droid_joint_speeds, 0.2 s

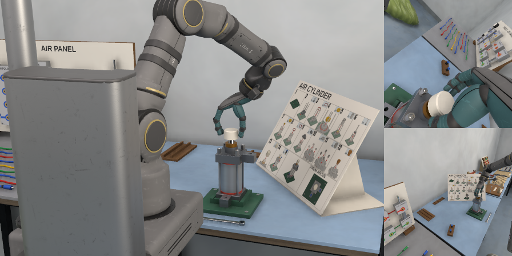R joints 16 26 -12 96 42 75 -124, 450 -80 1000, 0 0 -100, 19 98 0, 46, tips 13 10 105, 18 69 105, 3 69 105. Torso joints 582. Base. Camera -901 -482 1414, 90 34 -27, 35 -94 -2

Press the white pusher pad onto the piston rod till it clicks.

[0.00, -0.11, -0.01, -0.05, -0.05, 0.12, 0.10, 0.42, 0.000, 0.000, 0.000, 0.000, 0.000, 0.000, 0.000, 0.000, 0.000, 0.000, 0.000, 0.000, 0.00]
